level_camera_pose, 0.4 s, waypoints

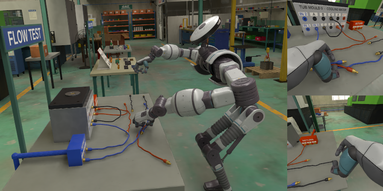R -53 467 2281, -18 84 -52, -94 0 33, 10, tips 24 37 133, 26 80 135, 9 54 93. L -29 650 1555, 6 82 56, 100 -1 -9, 10, tips 24 -37 133, 26 -79 136, 9 -54 93. Base. Camera 667, -1 28 96, 100 5 0
R487617820482584448406500533010t500500500i500500500m500500500 L493663639506582556600499491010t500500500i500500500m500500500 B500500500

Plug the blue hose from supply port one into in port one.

Rt500500499m500500501 L492664639506582556600499491010t500499500i500501500m500501499
